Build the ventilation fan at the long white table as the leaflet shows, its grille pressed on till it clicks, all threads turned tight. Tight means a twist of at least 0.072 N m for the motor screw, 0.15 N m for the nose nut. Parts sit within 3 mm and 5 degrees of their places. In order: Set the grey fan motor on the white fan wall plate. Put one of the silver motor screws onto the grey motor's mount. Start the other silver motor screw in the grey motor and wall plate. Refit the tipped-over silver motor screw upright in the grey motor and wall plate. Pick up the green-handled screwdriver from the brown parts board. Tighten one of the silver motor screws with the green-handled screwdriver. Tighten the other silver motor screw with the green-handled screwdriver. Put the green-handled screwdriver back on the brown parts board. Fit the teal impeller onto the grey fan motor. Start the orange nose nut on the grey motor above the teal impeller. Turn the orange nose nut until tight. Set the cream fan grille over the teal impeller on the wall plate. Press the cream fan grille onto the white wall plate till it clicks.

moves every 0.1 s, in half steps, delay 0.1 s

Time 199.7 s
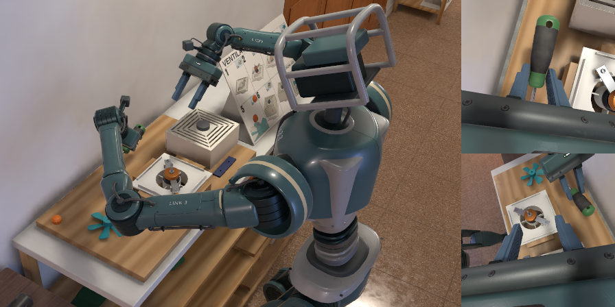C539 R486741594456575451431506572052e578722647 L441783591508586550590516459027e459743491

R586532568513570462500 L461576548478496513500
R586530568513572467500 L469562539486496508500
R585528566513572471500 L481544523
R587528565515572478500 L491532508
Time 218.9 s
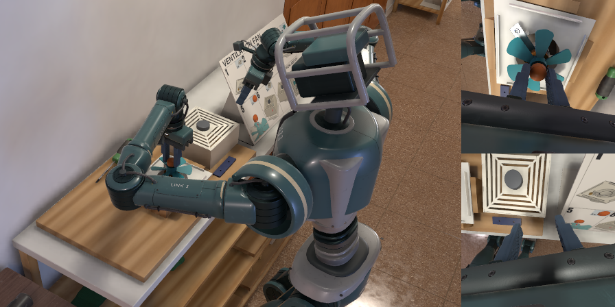C539 R524754624465593509525500597052e612717649 L476775567499600501415499553026e458731494

L500504500500614500500
L500504500500616500500
L501504502500618500500
L501504502501618502500
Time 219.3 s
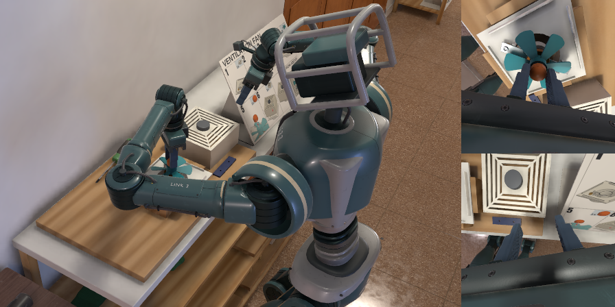C539 R524754624465593509525500597052e612717649 L476775567500600501470499596026e458730494

L501504502501616502500
L500504500500618500500
L500504500502618499500
L502504499502618499500
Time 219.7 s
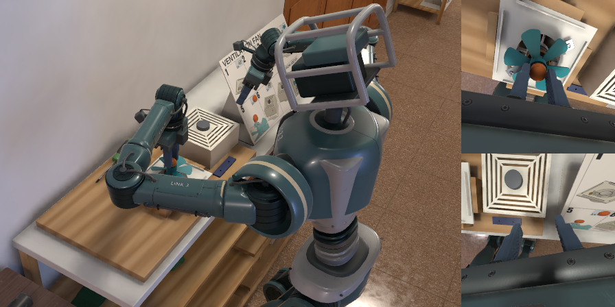C539 R524754624465593509525500597052e612717649 L476775567500600500551500586026e458730494

L502504499500616500500
L502504499500616500500
L502504499500618500500
L502504499500618500500
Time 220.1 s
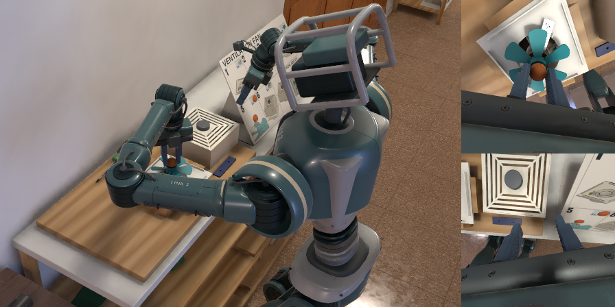C539 R524754624465593509525500597052e612717649 L477775567501600500598499520026e458729495

L502504499500618500500
L502502499501618502500
L502502499501618502500
L501502497500618500500
